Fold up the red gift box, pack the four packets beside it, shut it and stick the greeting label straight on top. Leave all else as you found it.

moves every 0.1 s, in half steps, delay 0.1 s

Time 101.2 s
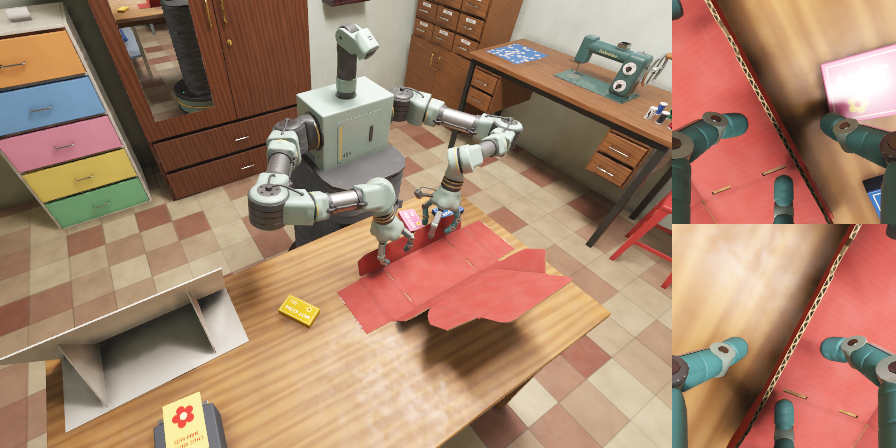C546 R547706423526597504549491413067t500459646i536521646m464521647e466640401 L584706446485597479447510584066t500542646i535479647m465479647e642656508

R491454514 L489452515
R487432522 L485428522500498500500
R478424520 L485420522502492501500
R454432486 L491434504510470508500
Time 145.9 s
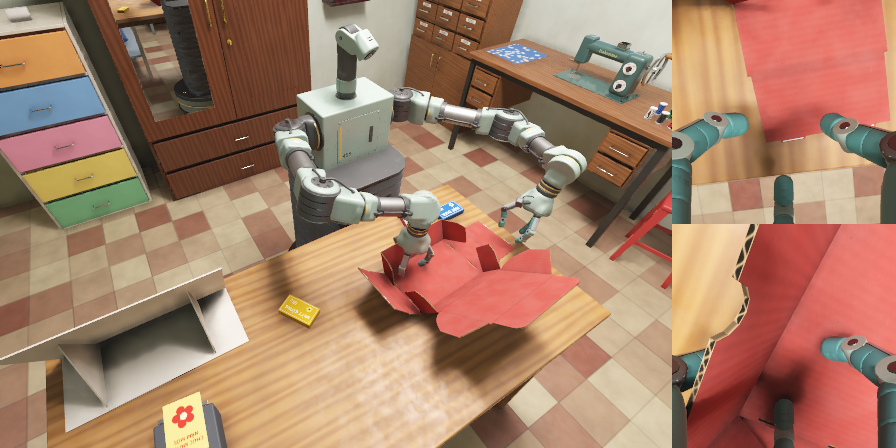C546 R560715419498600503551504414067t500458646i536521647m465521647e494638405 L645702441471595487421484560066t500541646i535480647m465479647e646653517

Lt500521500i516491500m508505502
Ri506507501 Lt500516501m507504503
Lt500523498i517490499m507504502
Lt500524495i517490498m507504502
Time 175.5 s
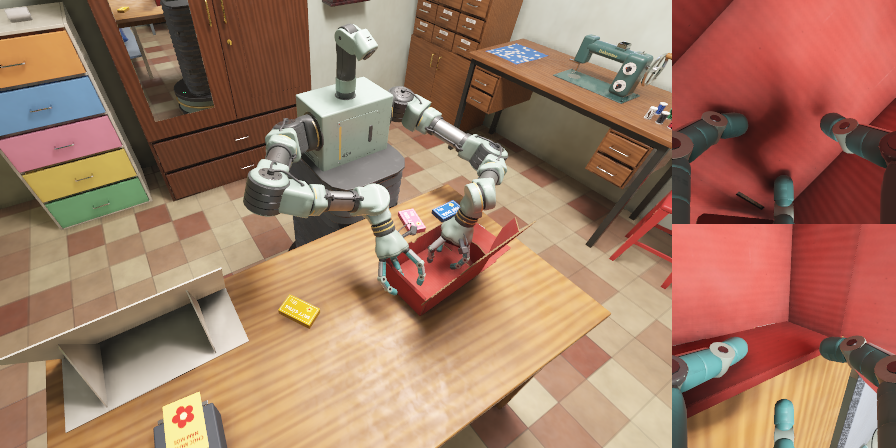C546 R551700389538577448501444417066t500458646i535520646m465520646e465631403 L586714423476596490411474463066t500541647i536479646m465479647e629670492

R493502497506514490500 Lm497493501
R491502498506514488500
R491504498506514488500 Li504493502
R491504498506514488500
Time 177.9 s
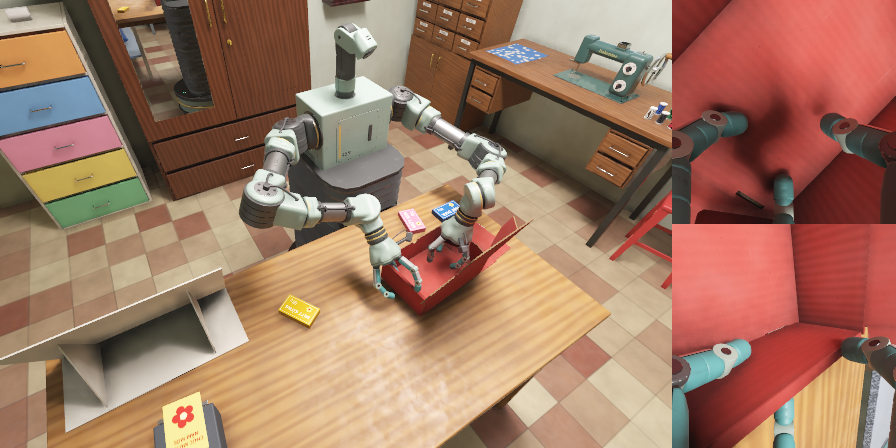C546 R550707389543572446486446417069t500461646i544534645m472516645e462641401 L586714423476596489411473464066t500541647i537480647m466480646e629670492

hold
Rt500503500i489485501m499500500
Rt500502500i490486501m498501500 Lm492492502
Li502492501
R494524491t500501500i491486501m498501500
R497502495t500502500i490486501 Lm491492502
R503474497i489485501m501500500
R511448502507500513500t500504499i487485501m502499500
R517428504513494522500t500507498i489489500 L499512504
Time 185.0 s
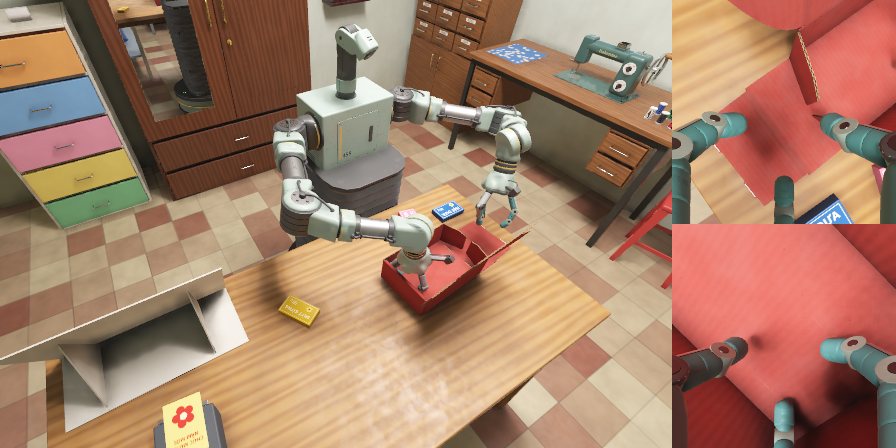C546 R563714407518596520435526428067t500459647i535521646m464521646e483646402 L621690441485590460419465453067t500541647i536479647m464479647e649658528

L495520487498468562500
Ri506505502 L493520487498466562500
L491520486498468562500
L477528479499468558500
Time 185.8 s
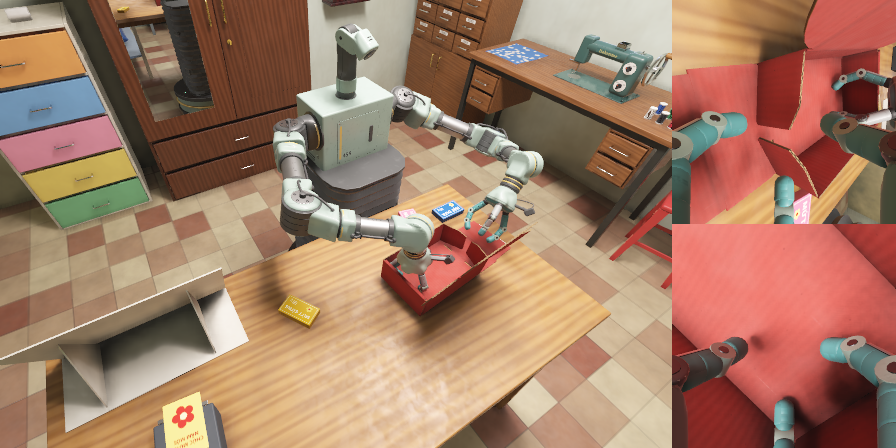C546 R563714407518596520435526428066t500459647i535521647m465521646e483646402 L614699434448566446477428435067t500541647i536479647m464479647e645682532

Ri507505502m496509503 L393512445489482498500
L410506439480478494500
L429506434469478491500
L453506431464480488500
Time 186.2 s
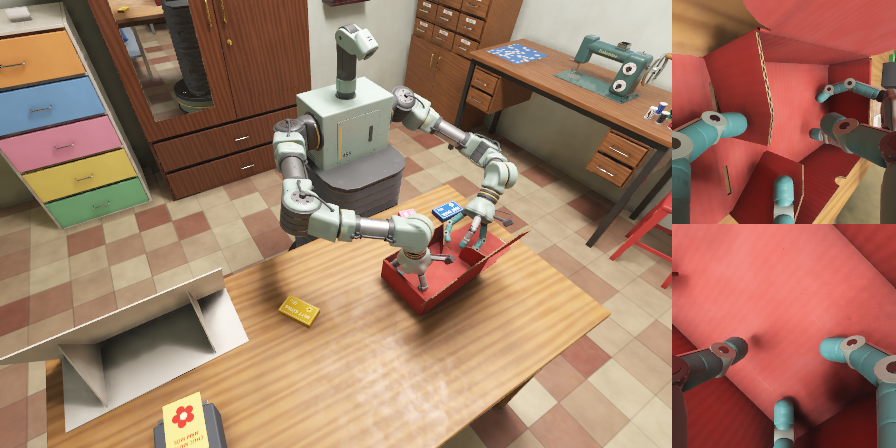C546 R563714406518596520435526428066t500459647i535521647m465520647e483646402 L597701425453562438484424437067t500541647i536479647m465479647e641689525

Rm495509502 L470506433466482485500i499501499
L486506440472486486500
Rm495510502 L494504448477488489500
L500504465i500501500
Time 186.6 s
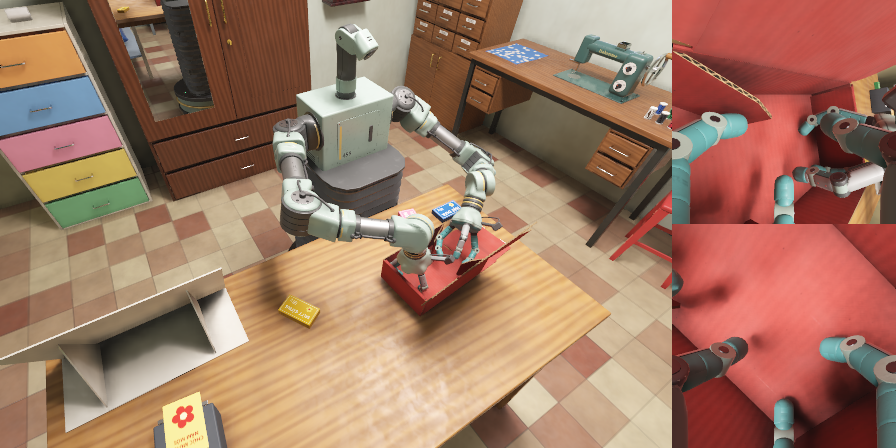C546 R563714406518596520435526428066t500459647i535521647m465520647e483646402 L591702413464552423484415450066t500541647i535479646m465480647e635697520

Rm495510502 L501500485
L501498514505502503500
Ri508506501 L501494539516508507500i501501501
L513492567530516514500e533464527
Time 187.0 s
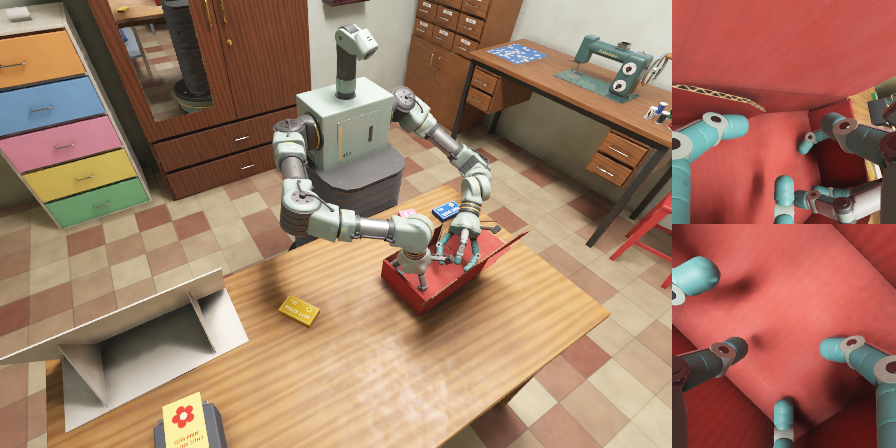C546 R563714406518596520435526428066t500459647i535520647m465520647e483646402 L591703409468549419483413454066t500541647i534479646m465480647e633699519

L530490585540522515500i502501501e543448535
Rm494510502 L560490593540524515500
L580490588533526509500i501500500m499499500
L576492571508532492500i500499500
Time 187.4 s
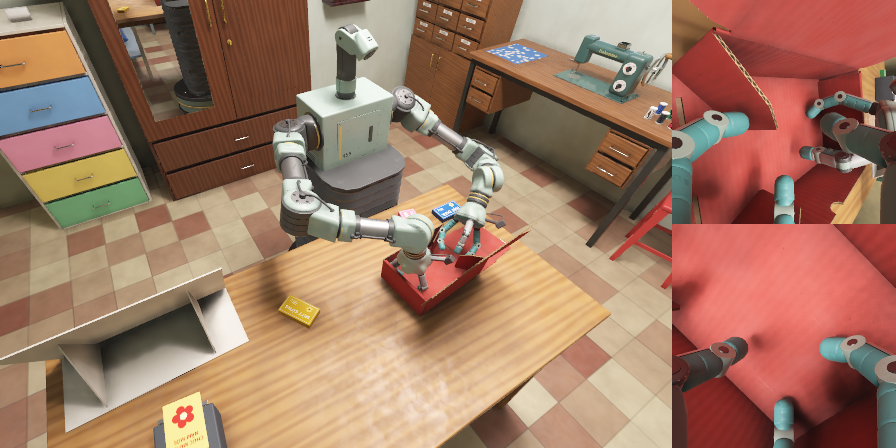C546 R563714406518596520435526428066t500459647i536521646m465520646e483646402 L595702422456560433484422440066t500541647i536480647m465480647e639692524

L551492552482542475500
Rm494510502 L524496533462550460500
L507496523452554454500
L500498518447554451500
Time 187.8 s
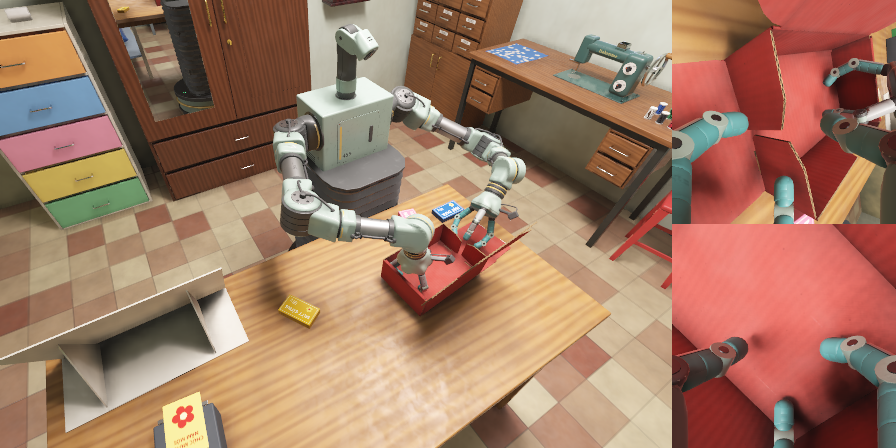C546 R563714406518596520435526428066t500459647i535521646m464521646e483646402 L605701433449563442465423448067t500541647i536480647m464479647e644686533

L496498519447556451500
Ri509506502 L496498519447556451500
L496496517447556451500
L494496510448554453500
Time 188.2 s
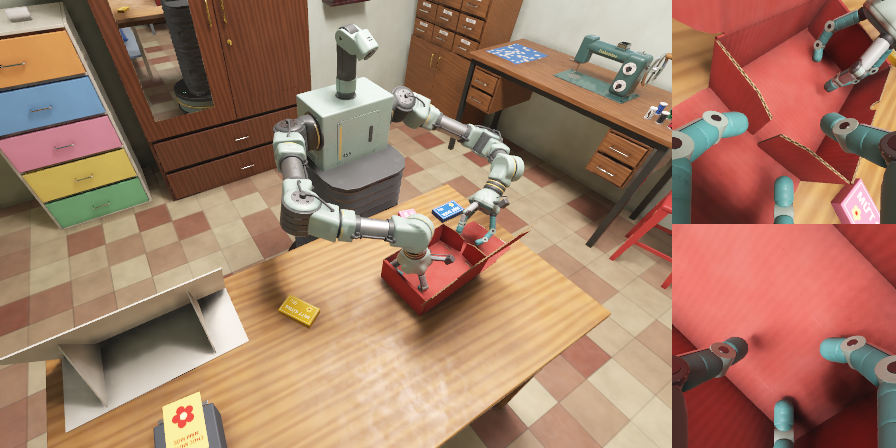C546 R563714406518596520435526428066t500459647i535521646m464521646e483646402 L605701436448560440432428487067t500541647i536480647m464479647e645685538

L487498499453550456500
Rm493510502 L464498469466540469500
Ri509505502 L441498442482528484500
L417498433492524494500
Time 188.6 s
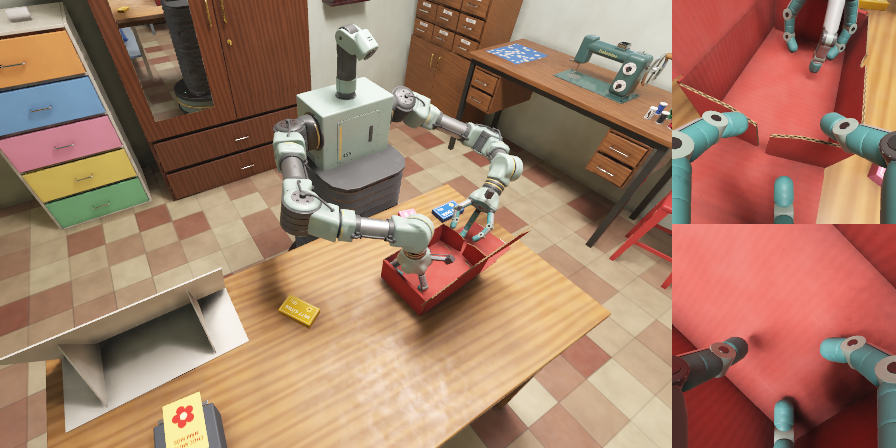C546 R563714407518596520435526428066t500459647i535521646m465521646e483646402 L604700437445558439418449526067t500541647i536480647m464479647e645685539

L407498446495524495500
L410500474492532494500m501501500
Ri510506502 L419498496488536491500
L437498512485538489500
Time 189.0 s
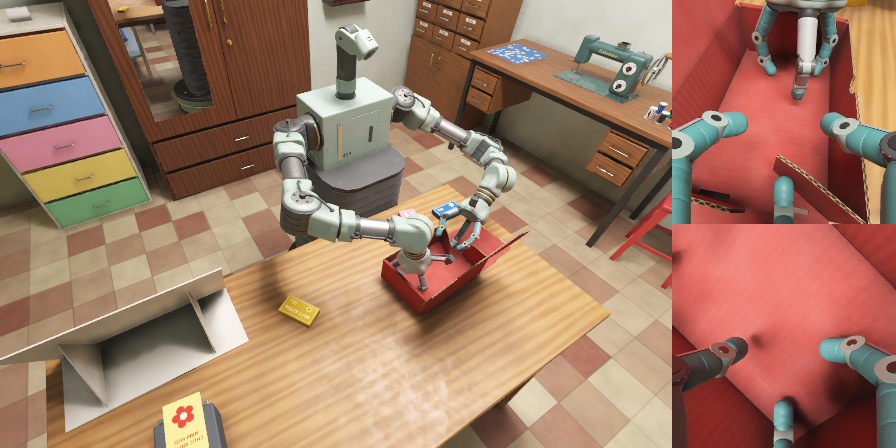C546 R563714406518596520435526428066t500459647i535520646m464520646e483646402 L590700428439557445421454540067t500541647i536480647m464479647e642686525

L451498518485536489500
Rm493511503 L464500521485534489500
L468500520486532491500
Ri511506502 L472500519486530491500
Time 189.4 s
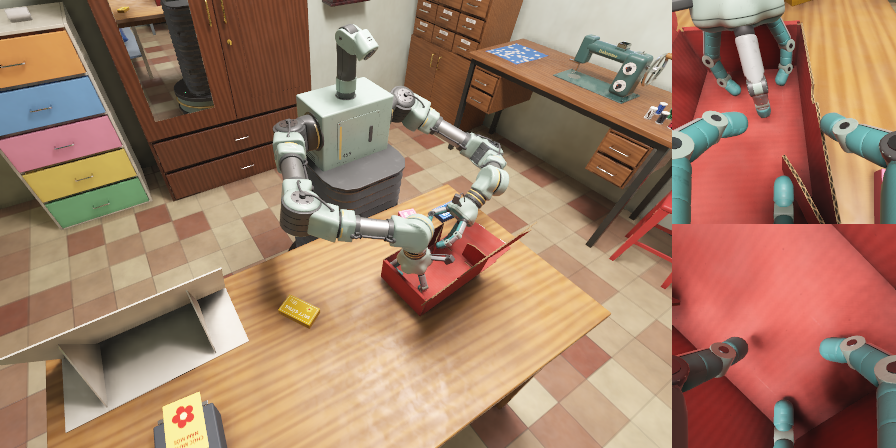C546 R563714406518596519435526428066t500459647i535521646m464520646e483646402 L580700430432557454429463560067t500541647i536480647m464479647e641686521

L475500518488528493500
L482498512m501502500
L493498504
L506498492505492503500
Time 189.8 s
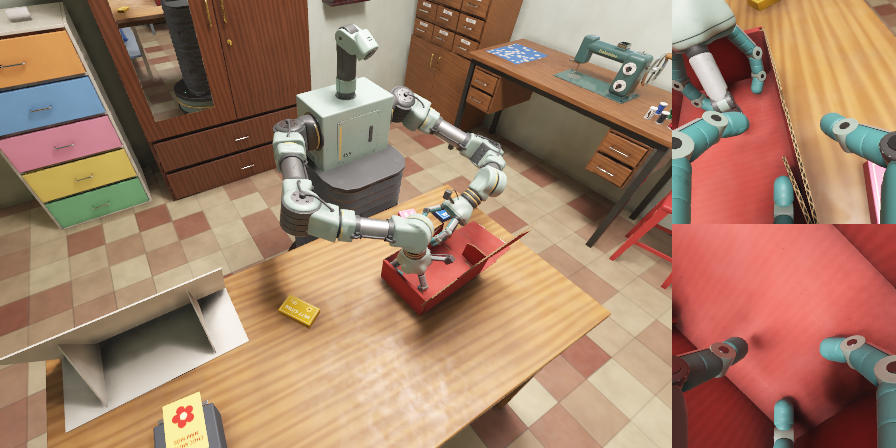C546 R563714406518596520435526428066t500459647i535521647m465520647e483646402 L576700433428557461438471573067t500541647i536480647m464479647e640686520

Rm492511502 L519498483512476507500
L539498473519458512500
L556498468524446515500
L580500475524442517500e508508533
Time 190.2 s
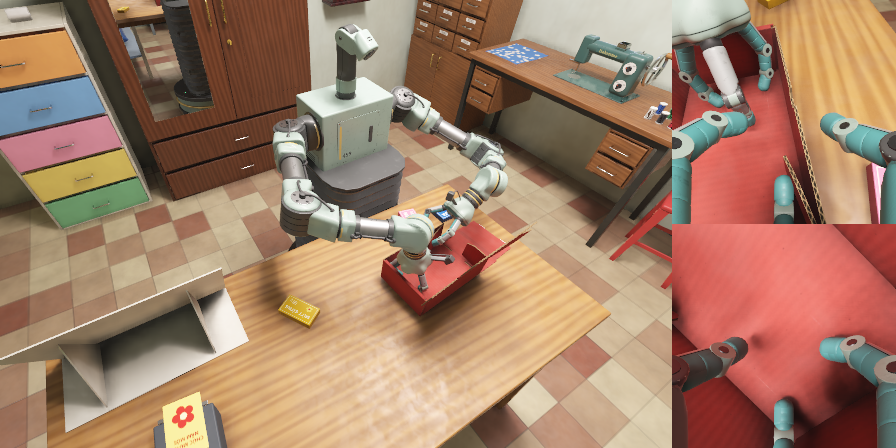C546 R563714406518596520435526428066t500459647i535521647m465520647e483646402 L579700431430557457432466565066t500541647i536480647m465480647e641686521

L591500487520446516500
Rm492512502 L573500497513462511500m499500500
Rm491512502 Lm499499500
L510500500502492501500
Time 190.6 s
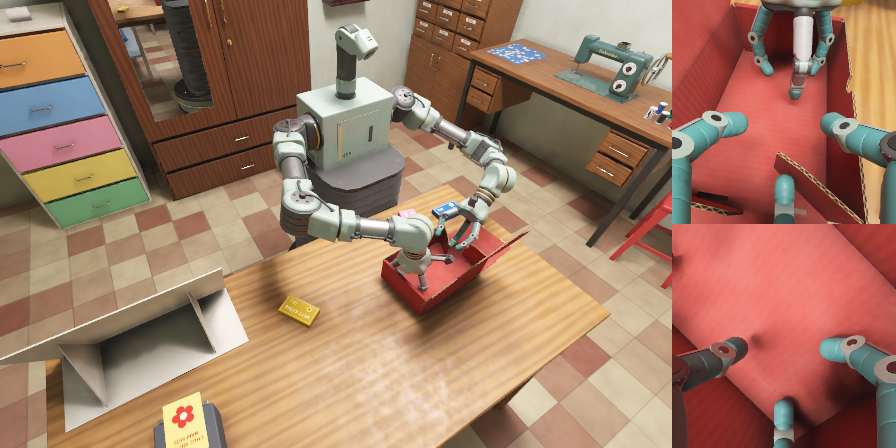C546 R563714406518596520435526428066t500459647i535521647m465521647e483646402 L593700428440557444420453538066t500541647i536480647m465480647e642687527

L500498498
Ri512505501
hold
L519498512500498500500
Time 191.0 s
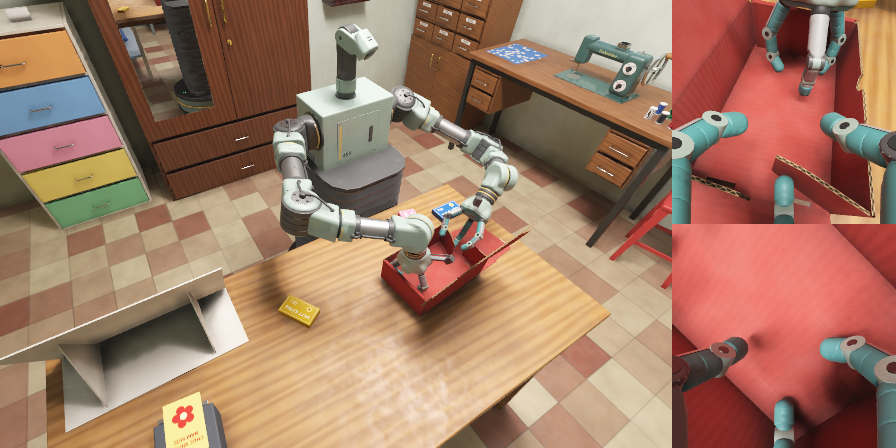C546 R563714407518596520435526428066t500459647i535521647m465521646e483646402 L594700428442557442419452534067t500541647i536480647m464479647e642687528

L560500537500496500500
L596498562501496498500
L613498572503500493500
L610494567509512484500
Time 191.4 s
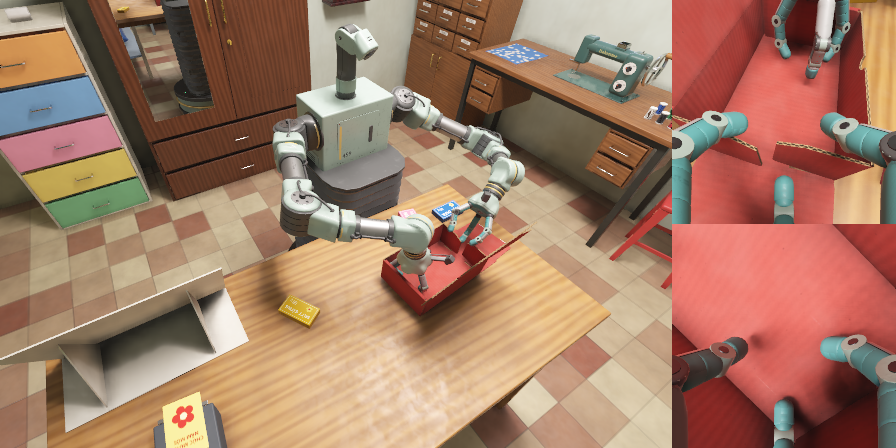C546 R563714406518596520435526428067t500459647i536521646m465521646e483646402 L604700435443558442418452533067t500541647i536480647m464479647e644685534

Ri510506502 L605490556516526470500
Rm490511502 L603490548522534460500
Ri509505502 L603496546523536458500
L593510546519528467500
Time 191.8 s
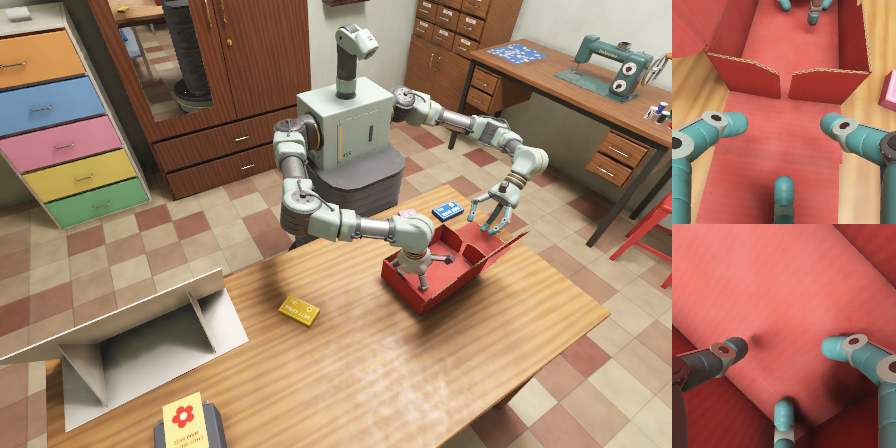C546 R563714407518596520435526428067t500459647i537521646m464521646e483646402 L622700445447571454416463540067t500541647i536480647m464479647e648675540

L575524542512518479500
L548528532
Ri509506502 L526520516
L508510506
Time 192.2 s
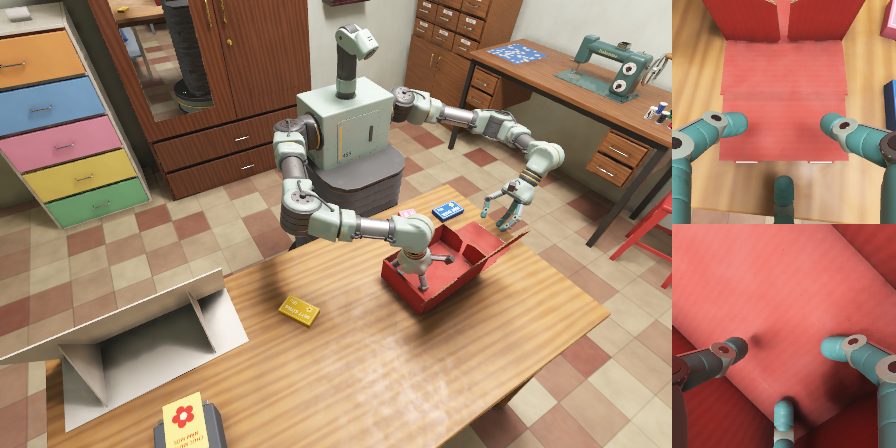C546 R563714406518596520435526428067t500459647i537521647m464521646e483646402 L634703452451580464417470547067t500541647i536480647m464479647e650668541

Ri509505502
hold
L498498499
L498500499
Ri508505502 L495510495
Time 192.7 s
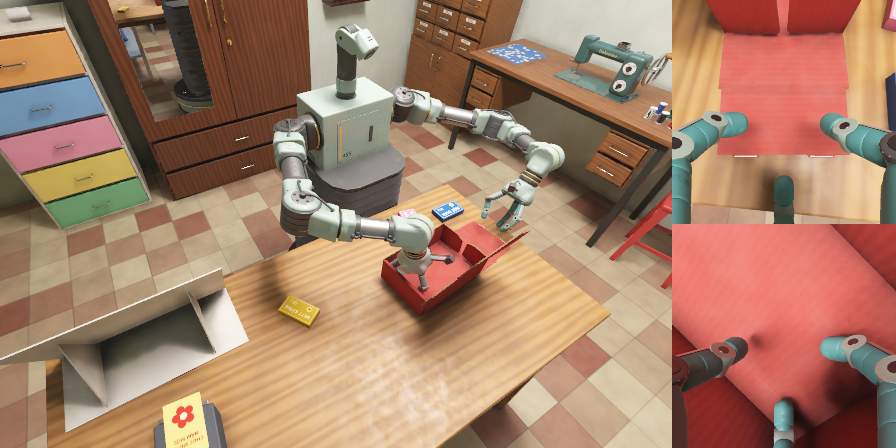C546 R563714406518596519435526428067t500459647i536521647m464521646e483646402 L635704453451580465417470547067t500541647i536480647m464479647e650668541

L490522492
L486532491
L485534489
L481526488
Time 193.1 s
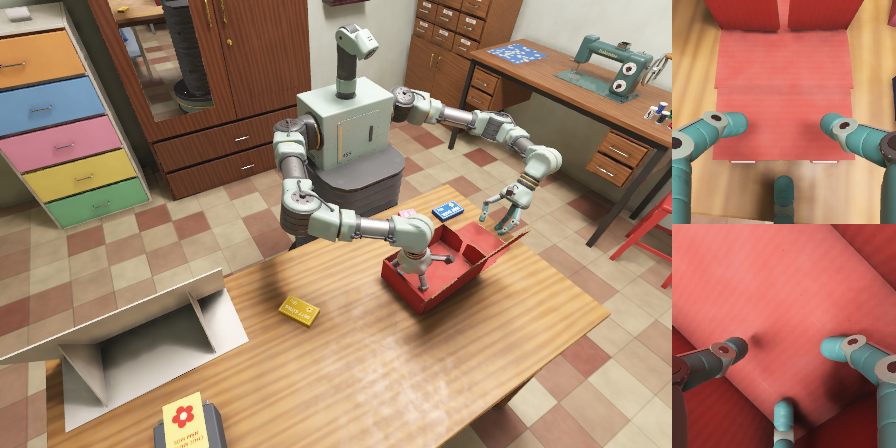C546 R563714406518596519435526428067t500459647i536521647m464521646e483646402 L634708452451580465417470547067t500541647i536480647m464479647e650670541

L478514485
Rm491511503 L476504483
L478502485
L483502490
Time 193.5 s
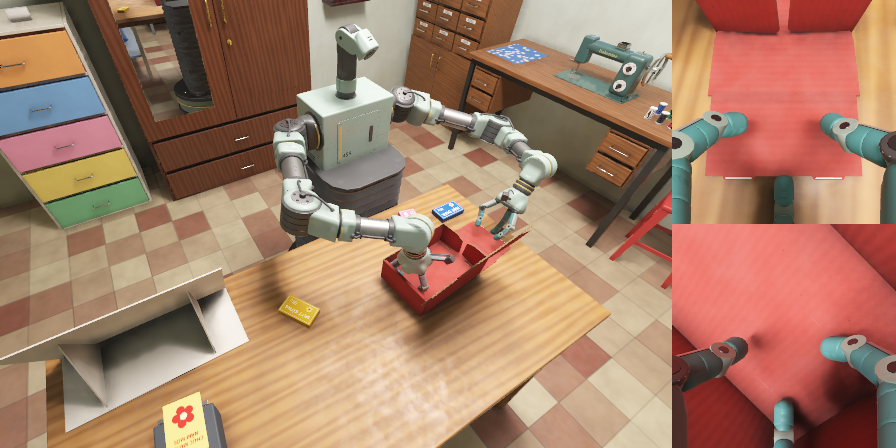C546 R563714406518596519435526428067t500459647i536521647m464521646e483646402 L631711450452580465417470546067t500541647i536480647m464480646e649672539

L486502491
Rm491511502 L488496493
Ri507504501 L488490493m503501501
Rm491510502 L488482493m504502501
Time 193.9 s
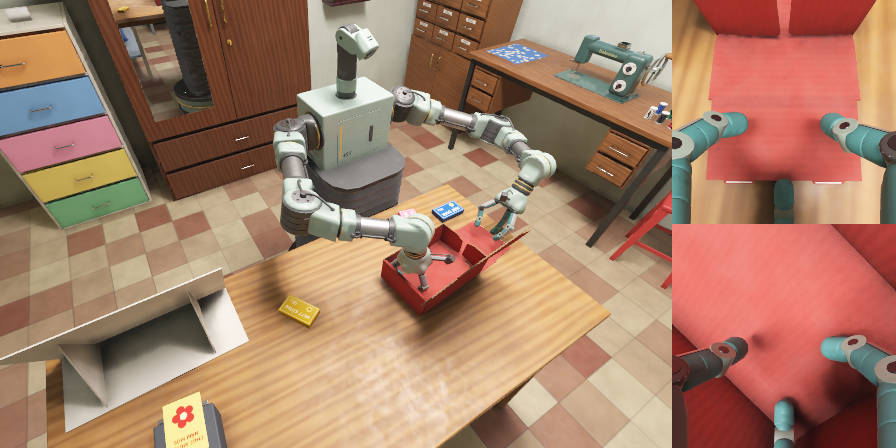C546 R563714406518597519435526428067t500459647i536521647m464521647e483646402 L630710449453581465416471546069t500541647i536480647m461477646e649672538

L486476493m506503501
L486468491m508504500
L483464490m511506499
L480462486m513508499
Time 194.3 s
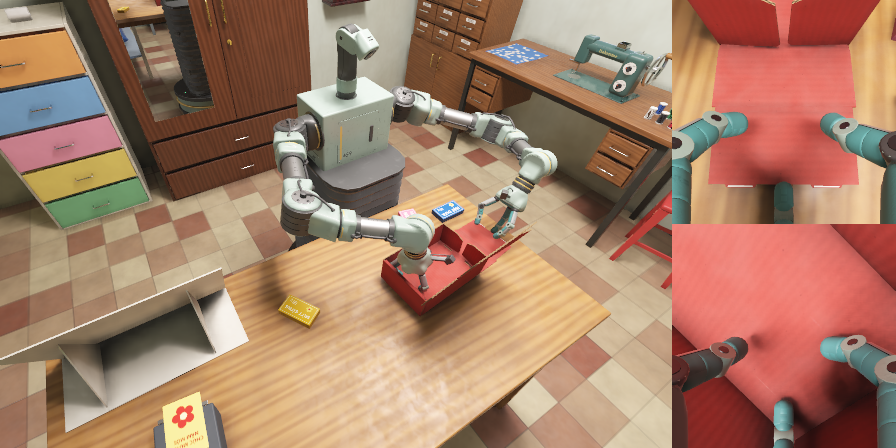C546 R563714406517597520435526428067t500459647i536521647m464521647e483646402 L629706448452581465416471546073t500541647i536480647m456474648e649670538

L476462485m516509498
Rm492510502 L471462482m518510498
L469464481m520511497
Rm492510502 L466468477m522512497
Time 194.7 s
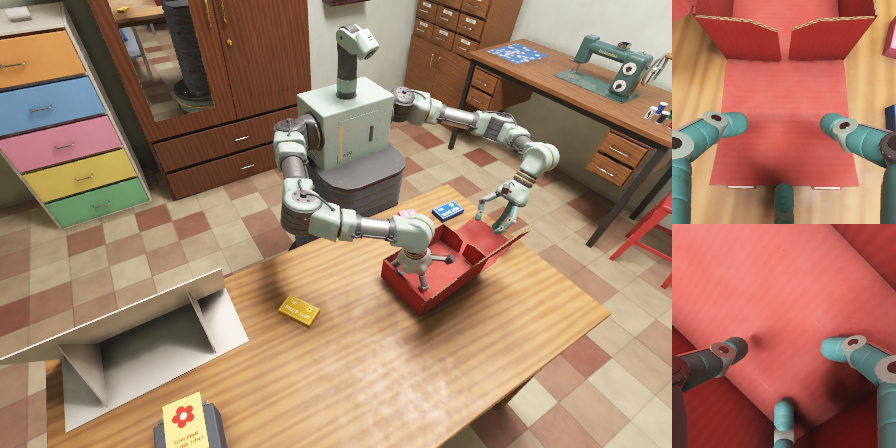C546 R563714406517597519435526428068t500459647i536521647m464521647e483646402 L627700447453581465416471546074t500541647i536480647m455474648e650667536

Ri507503501 L466474479m522513496
L472486484m521512496
Ri505501501m494506502 Lm515509497
L488502494m506505500
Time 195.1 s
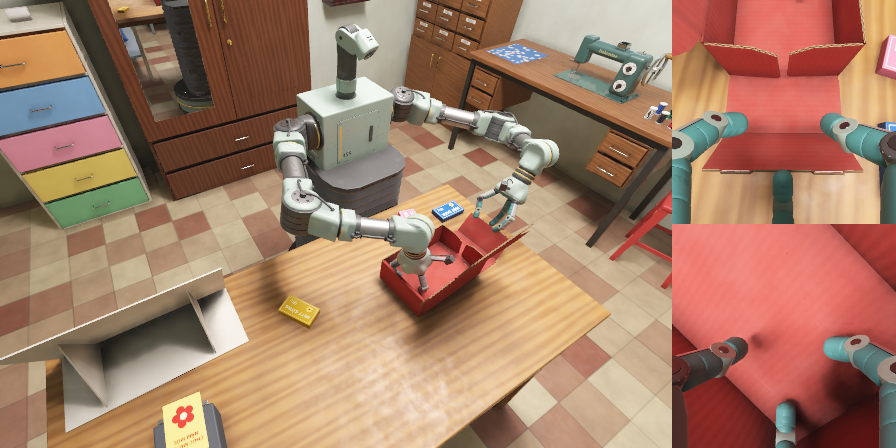C546 R563714406517597519435526428070t500459647i537522647m463523646e483646402 L623696444453581465416471546058t500541647i536480647m476485643e649665533

Rm494506503 Lm499501502
Ri504501501m494506503 Lm489494503
Lm487492503
Ri503501501m495506503 Lm488493502
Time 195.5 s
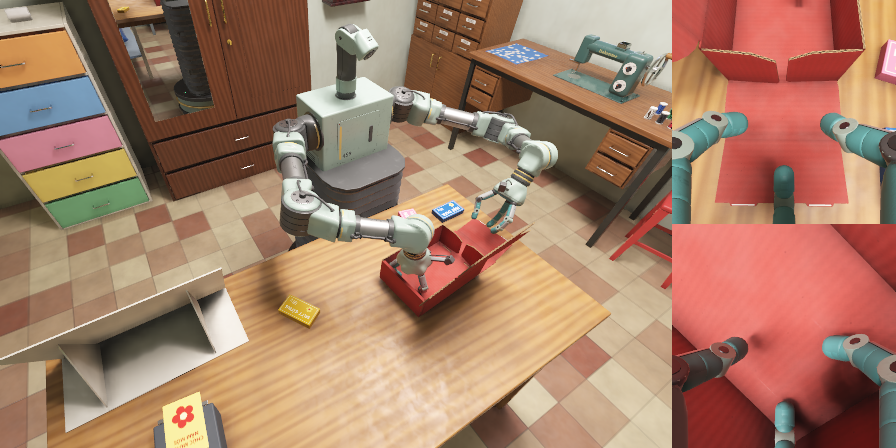C546 R563714406517597519435526428069t500459647i538521646m463522646e483646402 L622696444452580465417470547060t500541647i536480647m473485645e649666532

Rm495505503
L500498500
Ri502501501
Rm495504503
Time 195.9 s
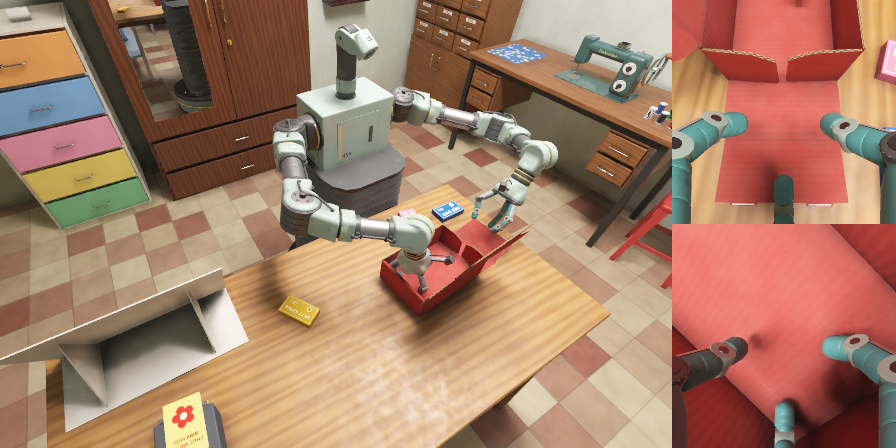C546 R563714406517597519435526428069t500459647i538521646m463522646e484646402 L623696444451580465417470547067t500541647i536480647m465479647e649666533

Rm496504503
Ri501500502
hold
Ri501500501m497503503
Ri501500501 L507500503501494504500
L522504507504482507500
Ri500500501 L542508515506464515500
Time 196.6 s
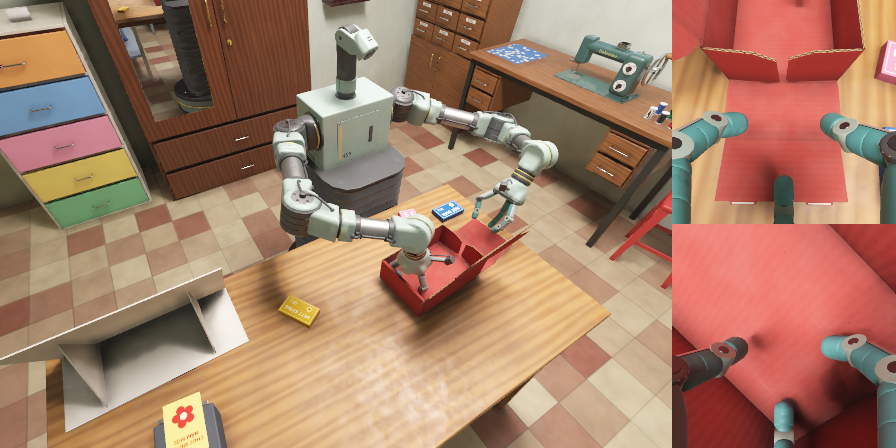C546 R563714406517597519435526428069t500459647i537521647m463522647e484646402 L623696444451580464416469545067t500541647i536480647m464479647e649666533

Rm498503502 L560512521507450521500
L565522524506446525500
L561540525503454524500
Ri499501500m499503502 L543556517501468520500
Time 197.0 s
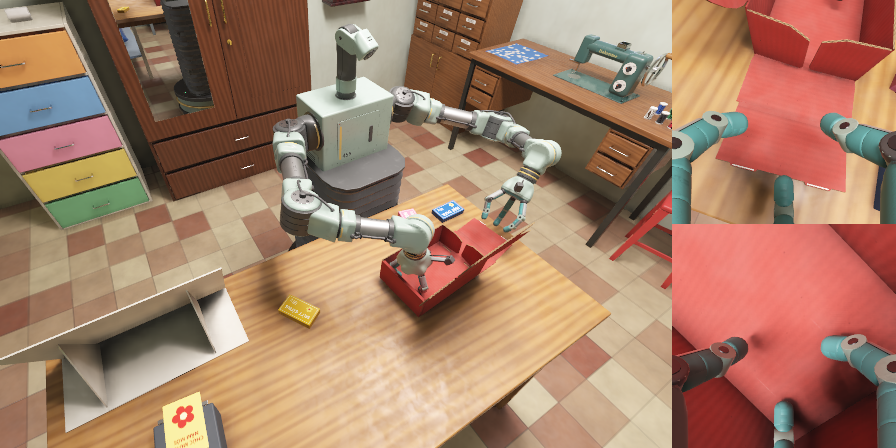C546 R563714406517597519435526428069t500459647i537521647m463522647e484646402 L633699447453575454412458521067t500541647i536480647m464479647e650669541

Rm499502502 L518564506497482513500
Ri499500500 L492554494
Rm500502502 L473534482497498503500
L461508474
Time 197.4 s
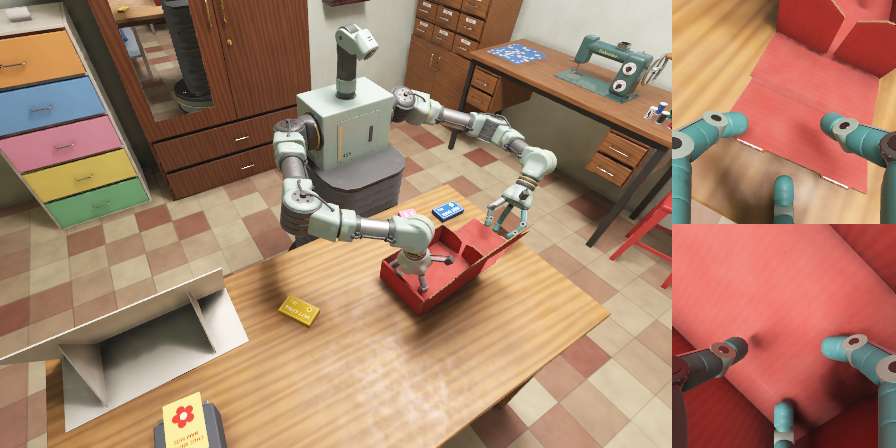C546 R563714406517597519435526428069t500459647i537521647m462522647e484646402 L636708448453571448414451512067t500541647i536480647m464479647e649675547

L459484473
Ri498500501m501501502 L461464474498504500500
L462452478496508499500
Ri497500501 L463448484491518498500
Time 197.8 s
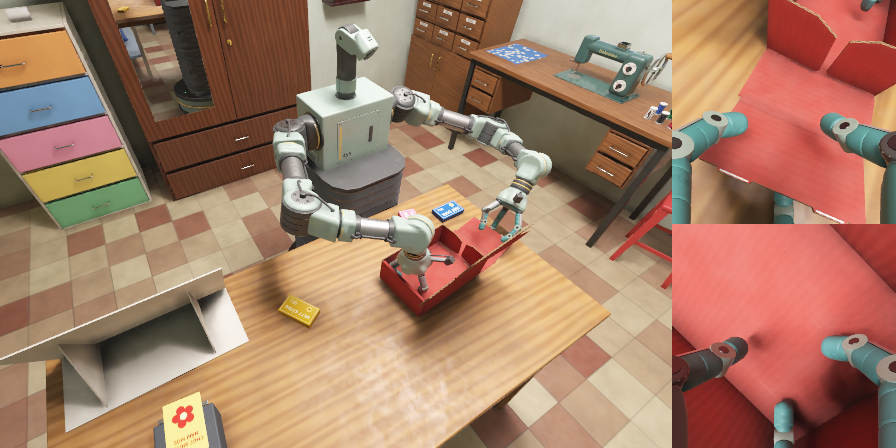C546 R563714406517597519435526428069t500459647i537521647m463522646e484646402 L630706444452570448414451513067t500541647i536480647m464479647e648676544

Rm502501502 L469452491487528495500
L474456496484536493500
L477460497482540492500
Ri497500500m503501502 L477458497482540492500m501502500
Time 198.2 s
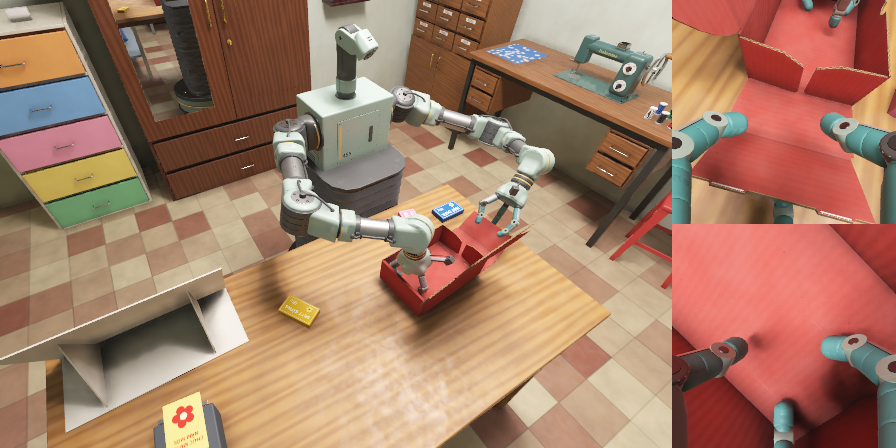C546 R563714406517597519435526428069t500459647i537521647m462521646e483646402 L625699442446568451416455530068t500541647i536480647m463478647e649674540

Ri496500500 L474454496482536494500
Rm503500502 L469448489485526499500
Rm504500502 L463440482487516505500m503502500
L457438473488506511500m503503500
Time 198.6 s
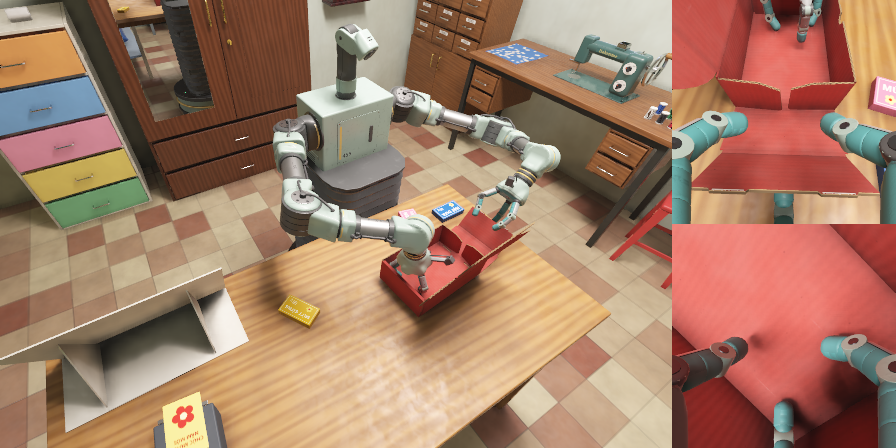C546 R563714406517597519435526428069t500459647i537521646m463521646e483646402 L620691441439565455422462550068t500541647i536480647m463478647e649671536

L452440468489502513500
Ri495500500 L444448464491500514500m503503499
Rm505500502 L442454460491500514500e486516456
L437462457491500514500m503502499
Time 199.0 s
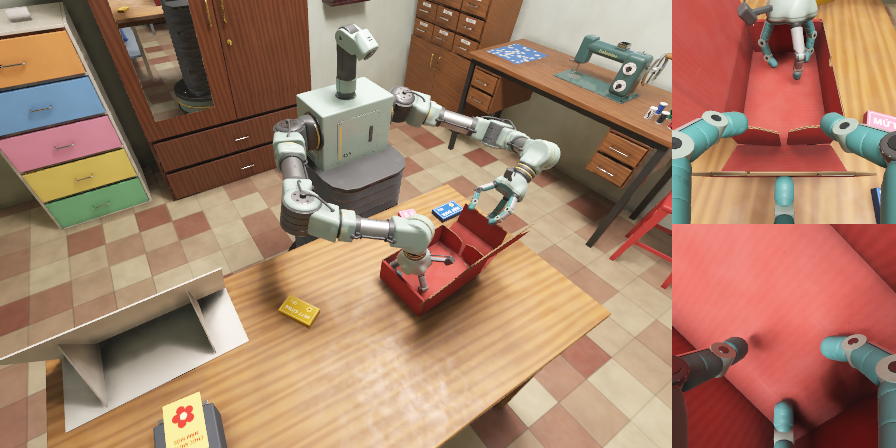C546 R562714406517597519435526428068t500459647i536520646m463521646e484646402 L612681436434558453426460554067t500541647i536480647m464480647e648671531

Ri496501501 L434472454489500515500
L441484458486500520500
L454496468480500527500
Rm505499502 L473510482477500534500m501500500
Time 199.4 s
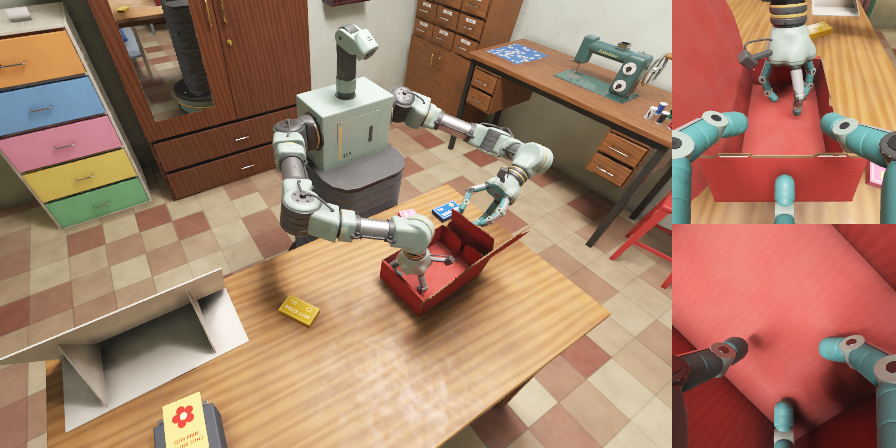C546 R562714406517597519435526428067t500459647i535520647m463521646e484646402 L602677429429549449430457557066t500541647i536480647m465481646e645675523

L495524497475500534500
Ri497502500m506499502 L515536511480500529500
L537544526485500522500m498499501
L544552531494498510500m497498501
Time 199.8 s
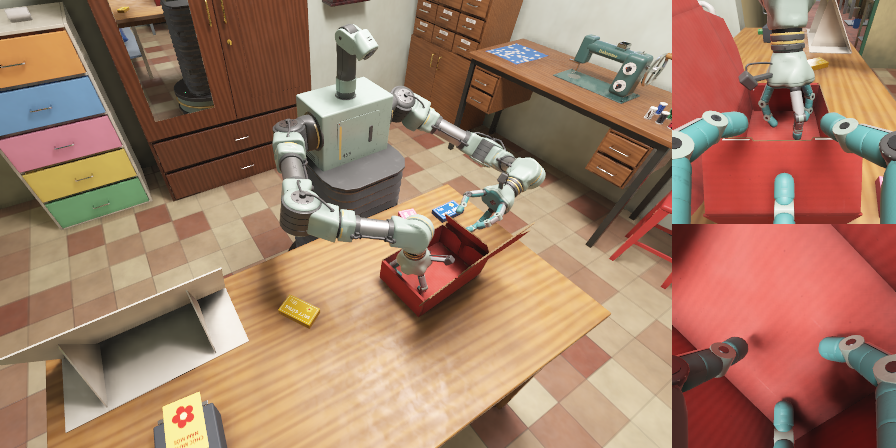C546 R562714406517597519435526428067t500459647i535520647m463521647e483646402 L601680428422528444438452563064t500541647i536480647m467481646e642686525

Ri497503500 L539560526501500498500
L517558512509500486500m497498501
Rm506499502 L497546497515500478500m497498501
L480528486520500473500m498499500
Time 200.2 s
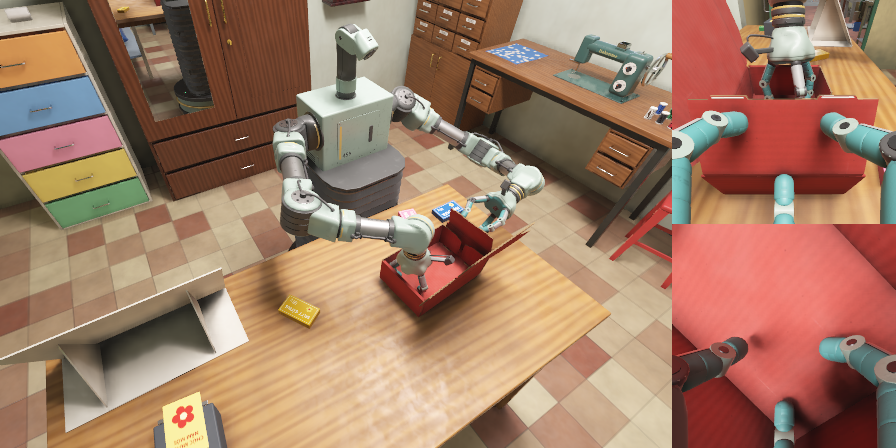C546 R562714406517597520435526428067t500459647i535520646m464521647e484646402 L607689432422529444437453562067t500541647i536480647m465480647e642691532

L473514482523500468500m500500499
Ri498503501m506498502 L473508482525500466500i499499499
L476508485525500466500
L483510488525500466500
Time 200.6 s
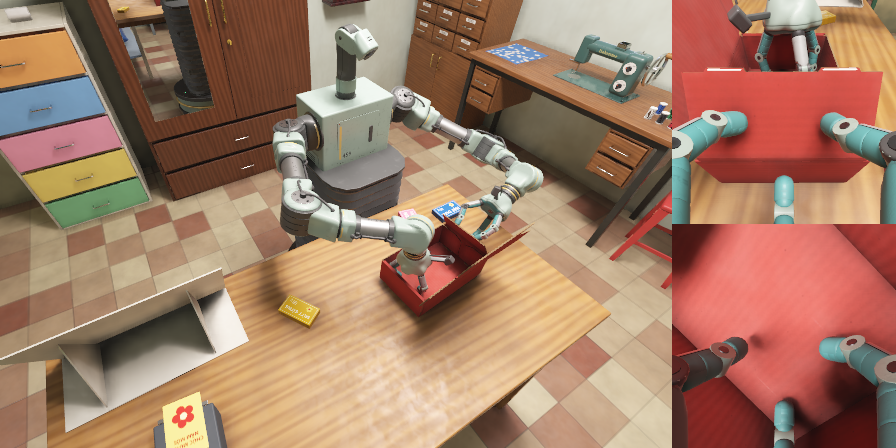C546 R562714406516597520435526428067t500459647i535520646m464521647e484646402 L603693429429549449430457556067t500541647i536480647m464479646e643685527

L485512489526500463500i499499500
L488512491526500463500
Ri498504501 L488512491526500463500i498499500
L488512491526500463500i497499501
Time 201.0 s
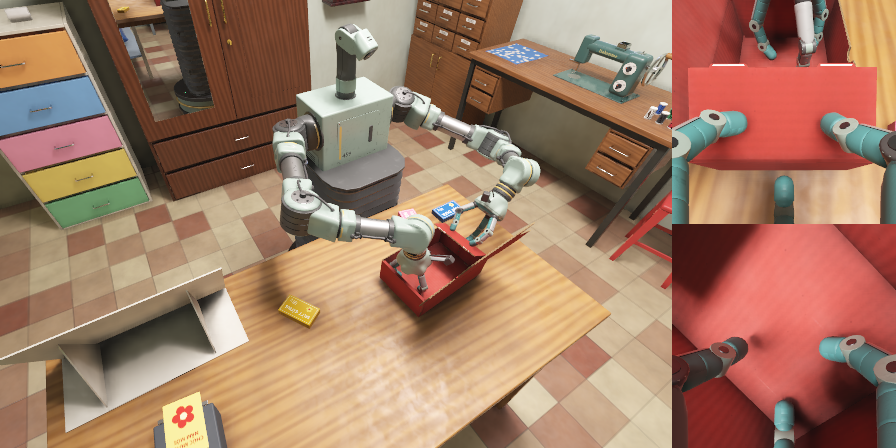C546 R562714406517597520435526428067t500459647i536520647m464521647e484646402 L601695428441569458421464551067t500542647i537480646m464479646e644675520

L488512493526500463500
Rm506497501 L488514491526500463500
L488514491526500463500
Ri498504500 L485514489526500463500
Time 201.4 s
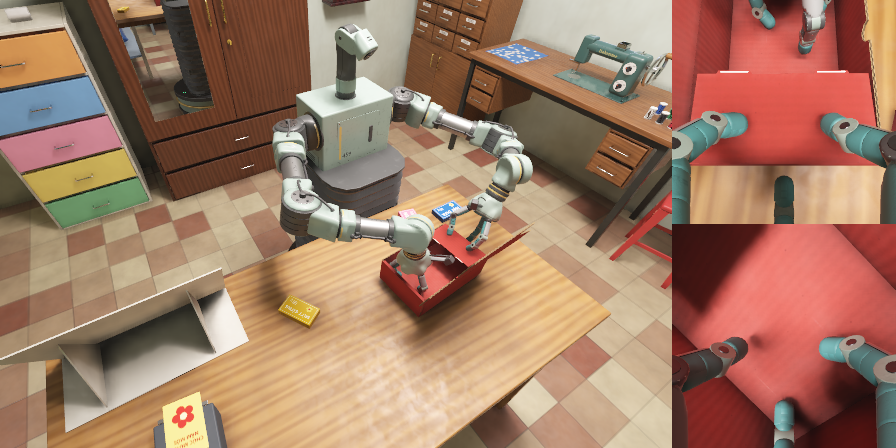C546 R562714406517597520435526428067t500459647i535520647m464521647e484646402 L600697427458585469415474546067t500542647i536479647m464479646e643666512

L483514490526500463500i498499500
L483514490527500465500
L483516490527500465500
Ri499505501 L486518491525500466500i499499500
